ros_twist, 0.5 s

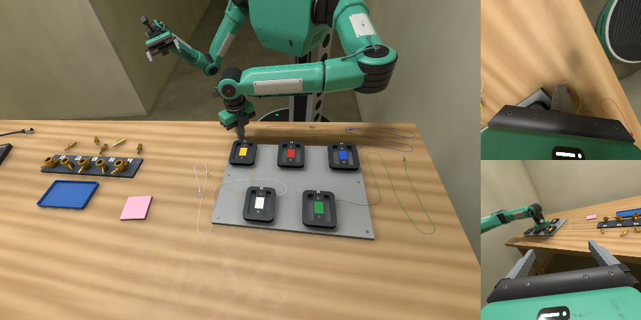R 575 -229 186, 39 91 -16, 90 -41 -14, 110. L 615 223 17, 0 1 -100, -98 19 0, 0. Camera 1005 723 586, -40 -55 -74, -71 70 -13

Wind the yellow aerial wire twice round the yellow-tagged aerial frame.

right_twist: {linear: {x: -0.001, y: -0.001, z: 0.000}, angular: {x: 0.00, y: 0.00, z: 0.00}}
right_gripper: {position: 0.110}
left_twist: {linear: {x: 0.002, y: -0.001, z: -0.015}, angular: {x: -0.01, y: -0.01, z: 0.01}}
left_gripper: {position: 0.009}
